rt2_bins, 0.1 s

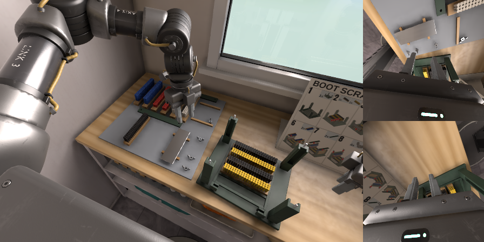R 461 -318 146, 0 0 -100, -90 44 0, 28. L 512 175 177, -8 -14 -99, 83 -56 1, 39. Base. Camera 122 30 631, 61 25 -76, 38 -93 0

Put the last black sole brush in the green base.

0 128 128 128 128 128 128 190 127 144 123 134 132 164 164 128 128 128
